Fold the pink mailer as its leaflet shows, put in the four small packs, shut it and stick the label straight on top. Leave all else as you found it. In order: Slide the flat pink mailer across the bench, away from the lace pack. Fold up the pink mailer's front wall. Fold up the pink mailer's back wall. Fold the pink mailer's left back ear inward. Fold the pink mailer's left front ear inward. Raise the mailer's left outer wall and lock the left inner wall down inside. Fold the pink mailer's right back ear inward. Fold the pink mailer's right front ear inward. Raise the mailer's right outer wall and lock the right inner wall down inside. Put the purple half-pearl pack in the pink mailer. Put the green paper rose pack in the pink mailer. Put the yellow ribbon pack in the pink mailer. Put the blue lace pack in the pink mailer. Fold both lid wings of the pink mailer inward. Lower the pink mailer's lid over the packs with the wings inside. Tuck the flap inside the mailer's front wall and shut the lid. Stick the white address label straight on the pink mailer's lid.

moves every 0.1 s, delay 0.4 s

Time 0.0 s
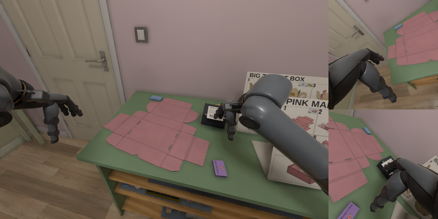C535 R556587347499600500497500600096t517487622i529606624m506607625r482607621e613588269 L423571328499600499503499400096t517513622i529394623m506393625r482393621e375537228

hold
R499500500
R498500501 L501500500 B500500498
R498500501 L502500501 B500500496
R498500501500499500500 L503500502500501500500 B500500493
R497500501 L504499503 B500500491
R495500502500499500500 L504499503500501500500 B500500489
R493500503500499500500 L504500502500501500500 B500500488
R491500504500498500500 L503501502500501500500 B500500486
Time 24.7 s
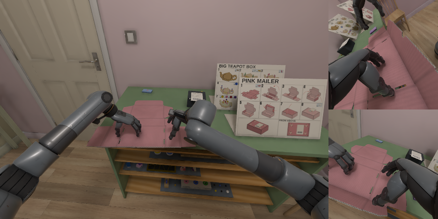C535 R510605364457590504504498600079t517499624i528595625m506595624r483596621e596593286 L453626372498600500402498481079t517502624i528406625m506405625r483405621e405587289

R511507524495507514500 L511501495500481500500
R505508526495508515500 L512501496500482500500
R502509528495508516500 L514501496500482499500
R500509530495508516500 L514500496500482499500
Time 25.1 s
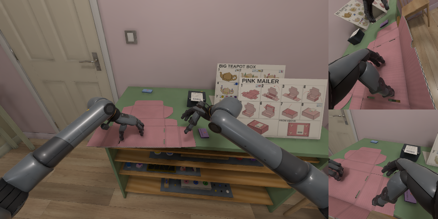C535 R525605373441581500505504600080t517499624i528595625m506595624r483596621e605592278 L458626370499600500411499454080t517502624i528406625m506405625r483405621e401591282

R498509530495508515500 L514501497500482500500
R498509530495508515500 L513501498500483500500e504505500
R499510530495508515500 L510502499501487499500
R499509530495508515500 L504504499
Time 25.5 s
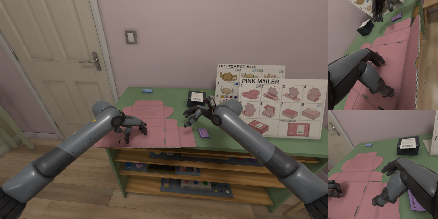C535 R527608385423564501514515598080t517499624i528595625m506595624r483596621e601596279 L464626368499600499428499430080t517502624i528406625m506405625r483405621e401595279

R498507523496506512500 L500505497504499500500
R499504511 L499503496510500499500
R500500502 L499501494514500499500
L500500494515500499500
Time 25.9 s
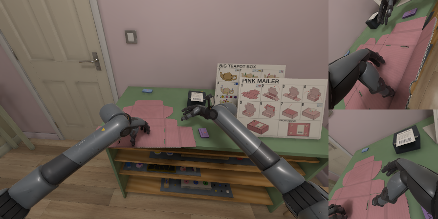C535 R526611398411545506519527594080t517499624i528595625m506595624r483596621e592599285 L469626368500600500445500416080t517502624i528406625m506405625r483405621e402597278

R500500499500501500500 L500501495515501499500
L499503496515501498500t501499500
L499503496515500498500t501499500
L499503497515500499500
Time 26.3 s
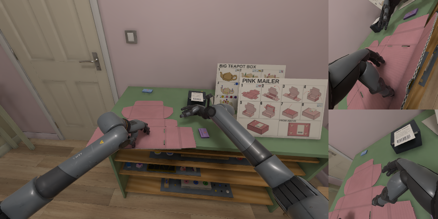C535 R525612403408538508521531593080t517499624i528595625m506595624r483596621e587599288 L469627366500599516446514417080t516502624i528406625m506405625r483405621e400601273

L500502498512500499500
hold
Lt500498501
hold
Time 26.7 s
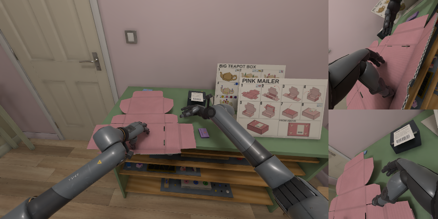C535 R525613403408538508521531593080t517499624i528595625m506595624r483596621e587599288 L469627365502593538446533423081t517502623i528406625m506405625r483405621e399607262

Lt500497501
hold
Lt500497500
R500499500 Lt500497500
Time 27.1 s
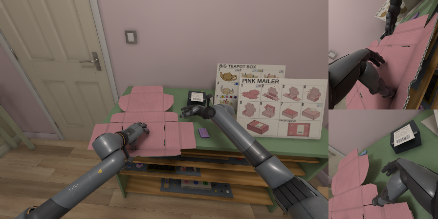C535 R525612403408538508521531593080t517499624i528595625m506595624r483596621e587599288 L469627365502590544446539425081t517503623i528406625m506405625r483405621e399610258

hold
Lt500497500
Lt500497500
hold
R498501500500499500500
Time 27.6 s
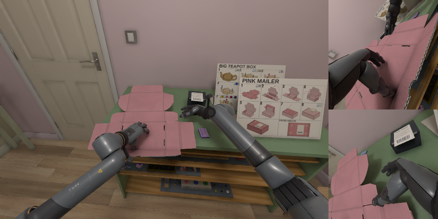C535 R525612403408538508521531593080t517499624i528595625m506595624r483596621e587599288 L469627365502590544446538425080t517502624i528406625m506405625r483405621e399610258

R485502503501494502500 Lt500497501
R472503508502489505500
R466503510502487506500
R465503510501487506500
R467503510501488506500
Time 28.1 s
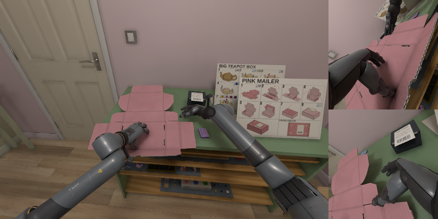C535 R524612403407537507520531593080t517499624i528595625m506595624r483596621e587599288 L468627365502590544446538425080t517501623i528406625m506405625r483405621e399610258

R469503509502488505500 L500500500
R477503505502491503500 L500501502496500500500
R489503502 L500501504489500500500t500498500
R499504500500499500500 L501500504485499501500
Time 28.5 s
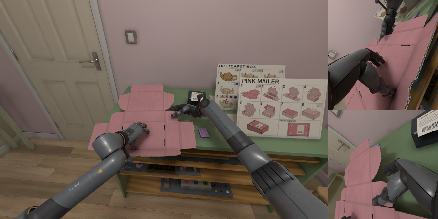C535 R511613406405529491501530595080t517499624i528595625m506595624r483596621e575595297 L469627365502590544446538425079t517501624i528406625m506405625r483405621e399610258

R502504499 L502499504484499501500t500501500
R501503499 L501500504484500501500t500502500
R500503499 L500501505484500502500
R500504499 L500504506484499502500
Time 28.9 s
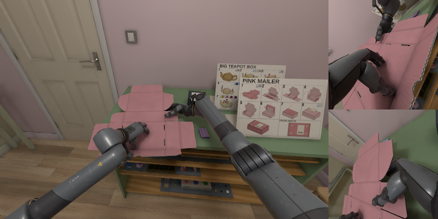C535 R501614408405524480486527595080t517499624i528595625m506595624r483596621e561586305 L469628366502594534446530421077t517499624i528406625m506405625r483405621e399608261

R501504499 L500507506485499501500
R501500498 L500514504487499501500
R500495497 L499522502490499501500
R500491492502500499500 L499523500493500501500m500497501
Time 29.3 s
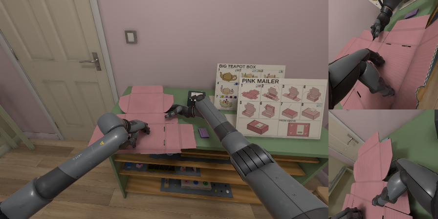C535 R501616407405524479486527595080t517499624i528595625m506595624r483596621e561586305 L469627367500599511446510416079t517501624i528406625m506406624r483405621e400601272

R500490484504500499500 Lm500496502
R500493478507500498500e532527476
R499497474510500497500 Lm500496503
R498503474513502495500i500496501 Lt500500499i500499500m500495503
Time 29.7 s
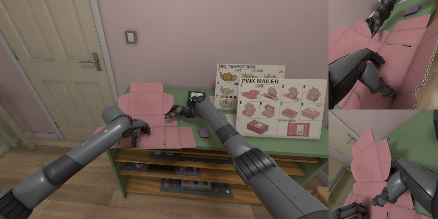C535 R501615406405524479486527595080t517499624i528595625m506595624r483596621e563589304 L469629369501600498447499415078t517501624i528406625m506407623r483405621e404598279

R497510478514504493500 Lm500494503
R497514483513506491500i499495501
R496516489513507490500i499494501 Lm500493503
R496515494511508489500 Li500499500
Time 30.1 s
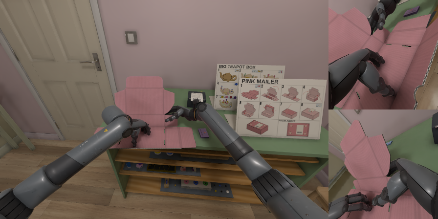C535 R502612396406531484489515598081t517499624i528598624m506595624r483596621e575600295 L469629369501600499447499415078t517502624i528406625m506407623r483405621e404598280

R496512496510509488500i499494501
R495510498509509487500i499494501r500499500 Lt500499501m500492504
R495511499508509487500i499493501
R495512499508509487500 Li500501500m500491503
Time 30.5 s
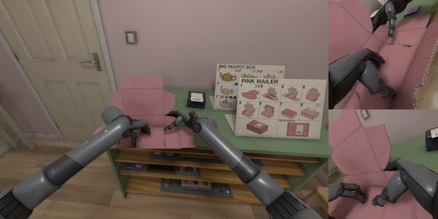C535 R502617389411546502500496600081t517499624i528597624m506595624r483596621e582608284 L469629369501600499447500415079t517502623i528405625m506407623r483405621e404598280

R495513499508510487500i499493501
R496516500505507490500 Lm500490502
R497519502
R499517503 Lt500501500m500490502
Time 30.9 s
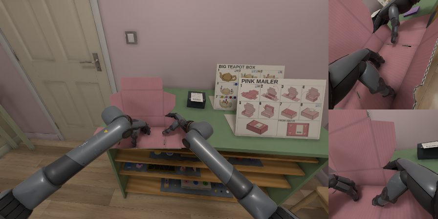C535 R501620388423560521512480597080t517499624i528596624m506595624r483595621e578616277 L469629369501600500447500415079t517501624i528405625m506407625r483405621e403599280

Lm500490502
Rt497499500 Lm500490502
Rt496498500i500497501 Lt500501499m500489502
Rt495497499i500498501
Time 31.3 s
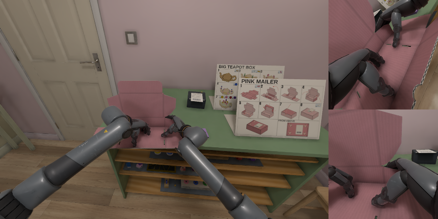C535 R500624387431565532517472594078t519499624i528593625m506595624r483595621e571621273 L469629370500600500447500415078t517501624i528406625m506406624r483405621e403599280

L499510501
R498514505t494496499 L499495501
Ri500497500 L497479502t500500501
Rt493497499i500498500 L492465503497499501500m500501499
Rt492499499 L479470501498496499500m500507499
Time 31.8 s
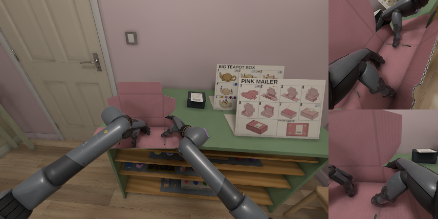C535 R500624387431566531516472595077t520501624i528593625m506595624r483595621e571621273 L469629370500600500447500415080t517502623i528406625m506406625r483405621e403599280

Rt491499499 L466485502498492496500t500499500m500508498
L457497503497489494500
Rt490499499 L454500503497488494500m500503499
Ri500499500 L455501503497488495500m500501500
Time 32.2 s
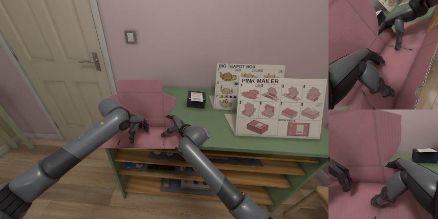C535 R500624387431565530516473595080t520498624i528593625m506595624r483595621e571621272 L467620368499600495447495415085t517502624i528406625m506396626r483405621e402594281

Rt490499499 L454501504497488495500
Rt489499499 L454501504497488494500
Ri500498501 L454500503497488494500
Rt489499499 L454500504497488495500
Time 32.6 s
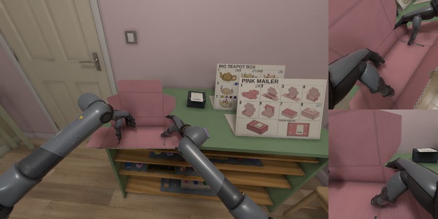C535 R500624387431565530516473595080t519498623i528594625m506595624r483595621e571621272 L450615368508599492460496408080t517501624i528406625m506404624r483405621e395593275

Rt489499499i500498501 L456501505497488495500
Rt489499499 L465504513498489496500
Rt488499499 L475508523498491499500
L490512533497493501500
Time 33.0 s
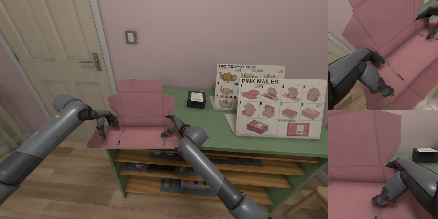C535 R500624387430565530516474595080t519498624i528595624m506595624r483595621e571621272 L430615369518598490478495403080t517501624i528406625m506405625r483405621e390592268

L501515541497494502500
Rt494499499i500498500m500499500r500498500 L516518533503496504500
Rt498504500i500497500m500498500r500495500 L530521517510498505500
Rt499509501i500495501m500497500 L526517505509500504500
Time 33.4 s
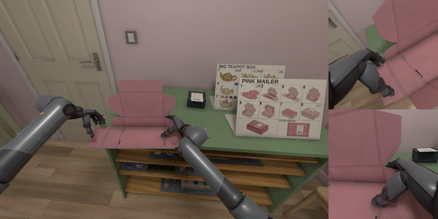C535 R500623387430565530517474595080t518499624i528596625m506595624r483595621e571621272 L415616374525596490493492401080t517501624i528406625m506405625r483405621e389591269

L512508502505500502500
Rt497505501i500497501m500499500 L503503502
Rt496501500i500499500m500501500
Rt496499499
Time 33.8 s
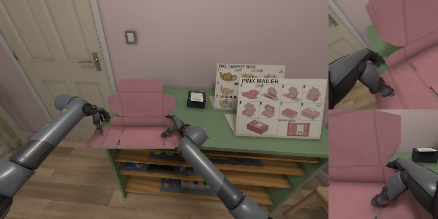C535 R500624387430565530517474595080t519498624i528595625m506595624r483593621e571621272 L420623386522598496500496400080t517501624i528406625m506405625r483405621e396592277

hold
Rt495498499i500499500m500501500 L500502502
Rt495498500i500500501 L499503503
Rt495497500
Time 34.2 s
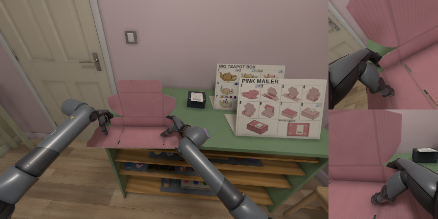C535 R500624387431566530516473595075t521502625i528594625m506593624r484590621e571621272 L424625386520598500500500400080t517501624i528406625m506405625r483405621e397595276

Ri500499500
hold
Rt495501500i500496500
hold
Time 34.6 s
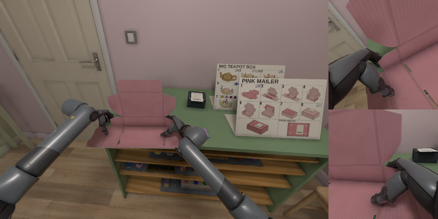C535 R500624387431566530516473595077t522501624i528596625m506594624r484590621e571621272 L423625386520598500500500400080t517501624i528406625m506405625r483405621e397595276

Rt495500500 L500502501
Rt495498500i500499501 L502502490501501499500e492501489
L504501473502502499500
Rt495498499 L510498466504502497500
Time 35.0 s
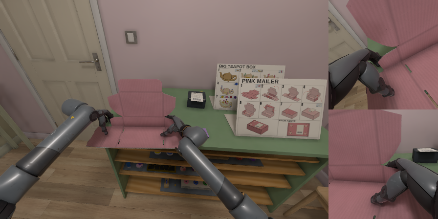C535 R500624387431566530516473595077t522501625i528596624m506594624r484590621e571621272 L423625387520598500500500400080t517501624i528406625m506405625r483405621e397595276

Rt495502500i500496501m500499500 L520494469506501494500
Rt495506500i500494501m500498500 L530493478506499494500
Rt495507500 L537495487507497496500
Rt495506500r500499500 L540498497507493500500
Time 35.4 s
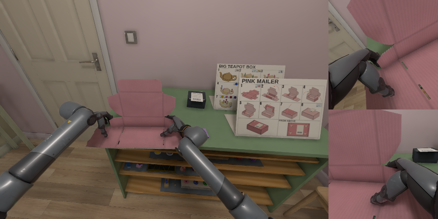C535 R500624386431566530516473595078t522501625i528597625m506594624r484590621e571621271 L424626383520598501499501400080t517501624i528405625m506405625r483405621e393596270

Rt494504500 L540502507507489503500
Rt494500500i500499500 L536503517508487505500
Rt494499500 L531504524508486506500
Rt494498500i500500499m500501500 L521503521505490505500i500499500
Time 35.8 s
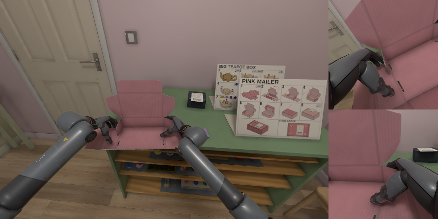C535 R500625386431566530516474595074t523502625i528593625m506593624r484590621e571621272 L436622371527595513502513401080t517501624i528405625m506405625r483405621e392603260

Rt494497499
L493501495498503499500i500498500
Rt493497499i500499501 L478501482495510496500
L467500479493514494500
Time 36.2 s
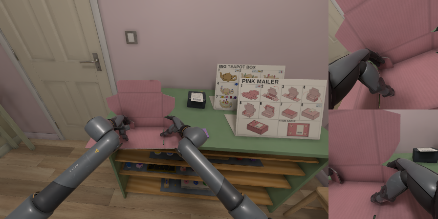C535 R500625387431565530516473595073t523503625i528594625m506592624r484589621e571621271 L451623377516595528519525405079t517501624i528406625m506405625r483405621e405610266

Rt493497500i500499501 L459499484491514494500
Rm500501500 L457499485493512493500
Rt493496499 L460500481497510491500
L463501474501506489500
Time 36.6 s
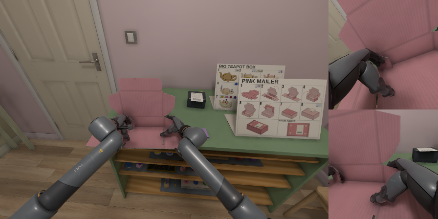C535 R500625387431565531517473595075t524503624i528595624m506593624r484589621e571621271 L450623375518595526516523404080t517501624i528405625m506405625r483405621e403610264

L467502467505503487500
L470503463506502486500
L472503463506502485500
L476508464507501485500t500502500
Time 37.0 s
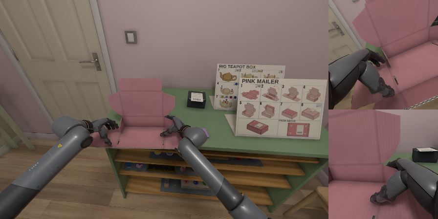C535 R500625387431565531517473595076t524502625i528596625m506594624r484589621e571621271 L432622366532594513500514401080t517501624i528405625m506405625r483405621e389602253

L481514465509500487500t500501500i500501500
L490522466511499489500
L499528469513497491500
L514525479510497494500
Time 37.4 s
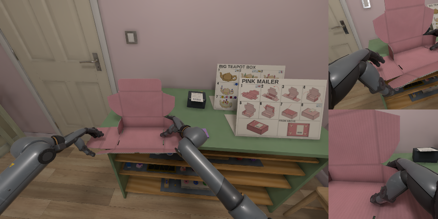C535 R500625387431565530516473595077t523502624i528596625m506594624r484589621e571621271 L419622350551583520500523403079t517501624i528405625m506405625r483405621e385601230

L531514494504498498500
L530506503
L514502503
L503501501500501499500
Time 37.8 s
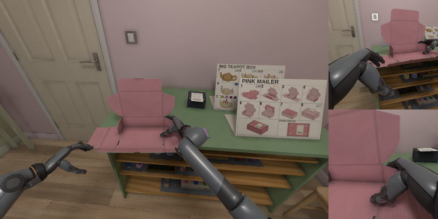C535 R500625387431565530516473595077t523501624i528596625m506594624r484589621e571621272 L415630335564569535508539408080t517502624i528406625m506405625r483405621e394608209

hold
L500501501500500500500
hold
hold
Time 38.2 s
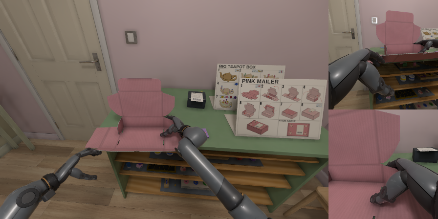C535 R500625387431565530516473595077t523501624i528596625m506594624r484589621e571621271 L425634334564566539510543410080t517502624i528406625m506405625r483405621e399611206

L503493508499499501500
L507480518499496503500
L514473523497497505500i500499500
L523474522495501505500
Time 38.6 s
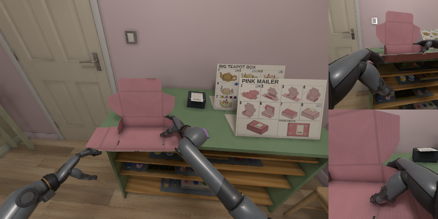C535 R500625387431565530516473595077t523501624i528596625m506594624r484589621e571621271 L425634334565566539510543410080t517502624i528406625m506405625r483405621e399611206

L529482516494504505500
L535489509494505505500i500498499
L534498501494506506500
L530505494494508506500
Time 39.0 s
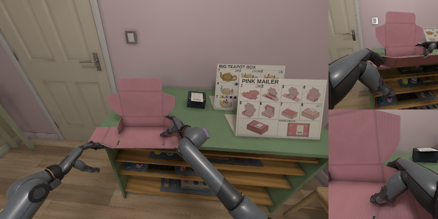C535 R500625387431565530517473595077t524501624i528596625m506594624r484589621e571621271 L428627340561569539511541410079t517502624i528407625m506405625r483405621e398612211

L520507493496506504500i500499500
hold
L491499504501498498500
L473495509505494495500i500501500
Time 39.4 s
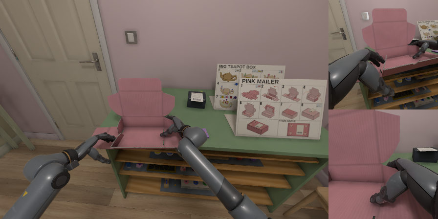C535 R500625387431565530517474595077t524501624i528596625m506594624r484589621e571621271 L442622343557577528502533406080t517502624i528405624m506405625r483405621e398615222

L460496509505492493500
L455500505503493493500
L454502503499494493500e493493491
L454502504493494492500i500501501
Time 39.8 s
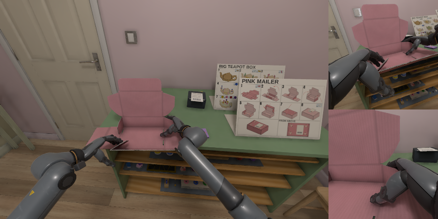C535 R500625387431565530516473595077t524501624i528596625m506594624r484589621e571621271 L445623342556579524497530405081t517502624i528403624m506405625r483405621e397614223

L457505503495492492500
L461510501503489494500i500501500
L463515499509487496500
L465517499511486497500
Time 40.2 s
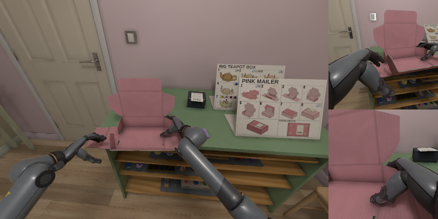C535 R500625387431565530516473595077t524501624i528596625m506594624r484589621e571621271 L429621344560572533509535407081t517502624i528404624m506405625r483405621e395612218

L474514500508489498500
L489507501504495500500
hold
hold
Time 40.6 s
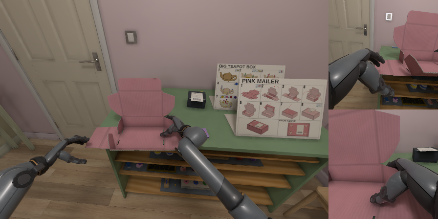C535 R500624387431565530516473595077t524501624i528596625m506594624r484589621e571621272 L409625345562565544528534410080t517502624i528406625m506405625r483405621e397612214

hold
hold
hold
L501500501
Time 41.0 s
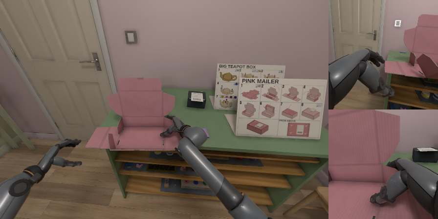C535 R500624387431565530516473595077t524501624i528596625m506594624r484589621e571621271 L402628344558560555537541417080t517502624i528406625m506405625r483405621e401615211

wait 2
L500504500i500499500m500499500
L501520498t500506500i501493500m500494500r499494500
L504536497t500509499m500490500r499490500
L508538500r499493500
